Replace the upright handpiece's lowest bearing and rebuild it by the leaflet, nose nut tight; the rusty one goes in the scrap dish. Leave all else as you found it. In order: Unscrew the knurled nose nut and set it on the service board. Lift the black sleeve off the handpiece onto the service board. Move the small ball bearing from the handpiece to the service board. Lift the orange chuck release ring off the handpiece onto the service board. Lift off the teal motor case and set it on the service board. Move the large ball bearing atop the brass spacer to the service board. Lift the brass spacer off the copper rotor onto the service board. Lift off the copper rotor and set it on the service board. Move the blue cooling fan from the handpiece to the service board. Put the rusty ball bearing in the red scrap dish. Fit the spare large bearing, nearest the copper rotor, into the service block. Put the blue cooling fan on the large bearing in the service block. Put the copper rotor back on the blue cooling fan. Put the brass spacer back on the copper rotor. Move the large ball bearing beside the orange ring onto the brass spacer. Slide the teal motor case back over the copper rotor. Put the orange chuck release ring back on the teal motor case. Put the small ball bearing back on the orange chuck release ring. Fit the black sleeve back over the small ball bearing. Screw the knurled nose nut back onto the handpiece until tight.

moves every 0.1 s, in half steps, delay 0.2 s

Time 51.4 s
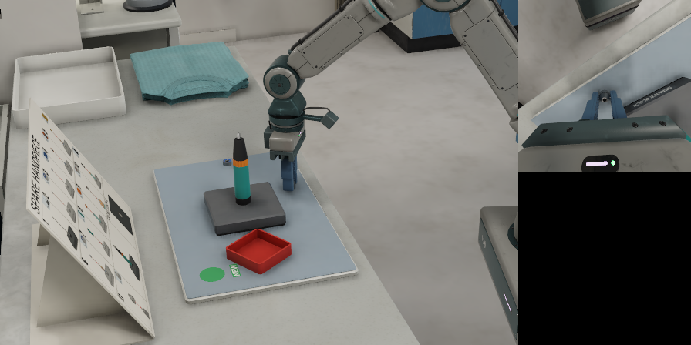C528 R502704631500600500475500403021e572596610

hold
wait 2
R500480500
R500458500499500503500
R498426501501500506500
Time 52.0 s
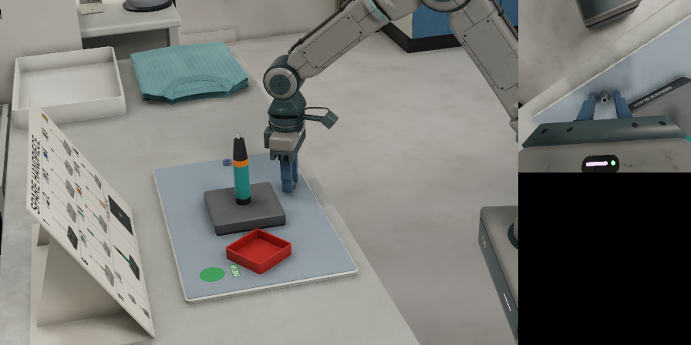C528 R502703631501600500475500403033e572596610

R497404502502500512540
R493390499505500518540
R494388497506500519540
R489390492504500520540
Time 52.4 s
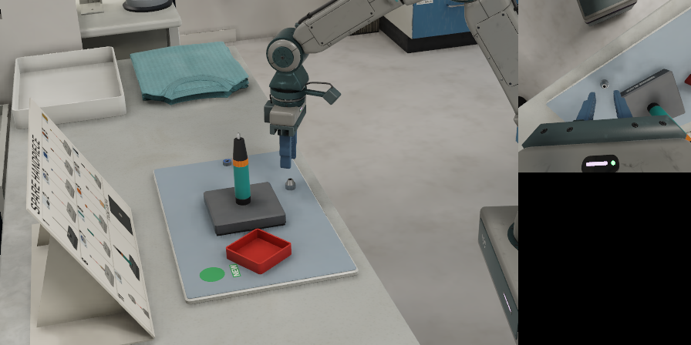C528 R501685631492600502475500403033e582589606

R484392488503500519540
R479392482504500520539
R472394474506500524500
R468396467508500527500
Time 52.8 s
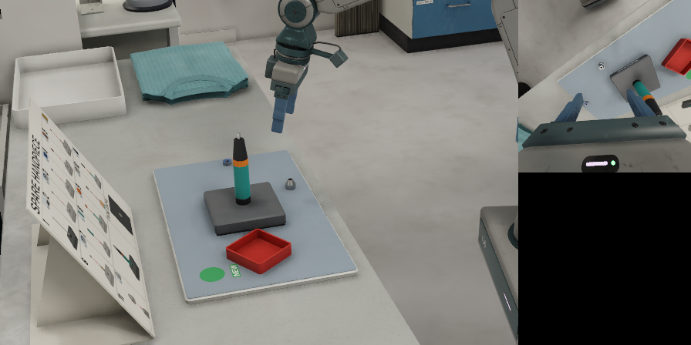C528 R499665629480598505475500403096e591585602

R463400461508500530500
R457402455508500530500
R455406452507500528500
R456408449507500526500
